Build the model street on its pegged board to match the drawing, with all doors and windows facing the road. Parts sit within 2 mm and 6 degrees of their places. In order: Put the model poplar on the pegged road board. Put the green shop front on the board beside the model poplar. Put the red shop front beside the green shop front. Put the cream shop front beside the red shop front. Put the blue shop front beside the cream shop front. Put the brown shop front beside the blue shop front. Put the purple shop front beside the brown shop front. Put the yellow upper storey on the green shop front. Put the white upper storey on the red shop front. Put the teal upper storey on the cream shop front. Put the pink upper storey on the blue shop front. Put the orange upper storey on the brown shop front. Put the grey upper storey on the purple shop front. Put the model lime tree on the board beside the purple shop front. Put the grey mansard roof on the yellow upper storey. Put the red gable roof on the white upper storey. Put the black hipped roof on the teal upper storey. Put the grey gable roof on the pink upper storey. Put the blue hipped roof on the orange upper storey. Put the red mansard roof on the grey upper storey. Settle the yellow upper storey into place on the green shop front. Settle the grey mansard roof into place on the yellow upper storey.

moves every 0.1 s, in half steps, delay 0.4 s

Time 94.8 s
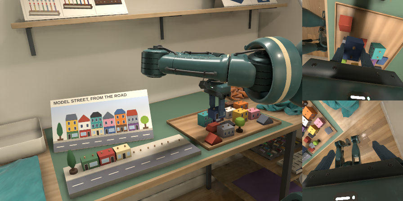C519 R681551507488599498599512504110e748516470 L559600488500600500458500591043e499535442

L393506465
L393506465
L392506464
L395506464
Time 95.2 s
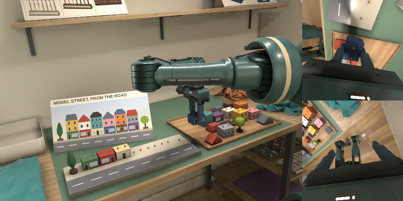C519 R681551507488599498599512504110e748516470 L536601480500600500458500591043e494539418

L394508463e515514447
L396512463e513516460
L400522464e511514470
L412534468498500501500
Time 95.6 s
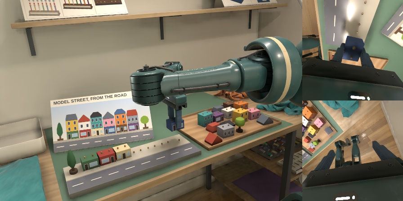C519 R681551507488599498599512504110e748516470 L517602474500600500458500591043e495542400

L435542474
L462538483
L482524492
hold
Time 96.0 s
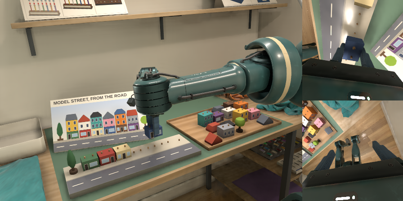C519 R681551507488599498599512504110e748516470 L493605466500600500458500591043e498544391

hold
hold
hold
L489502494
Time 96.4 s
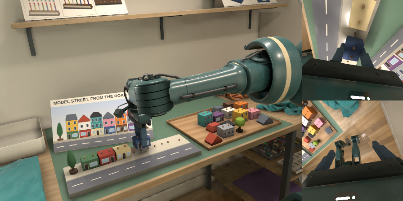C519 R681551507488599498599512504110e748516470 L483612462500600500458500591043e498544390

L478502487503500500500
L477502486
L482504489503498500500
L490510495
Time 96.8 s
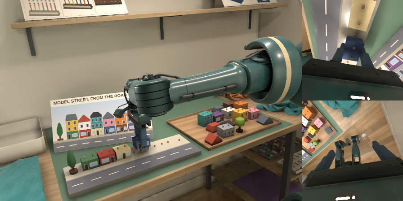C519 R681551507488599498599512504110e748516470 L483613462500600500458500591043e498544390

L497514500500500500500
L500518500
L500520500
L500514500
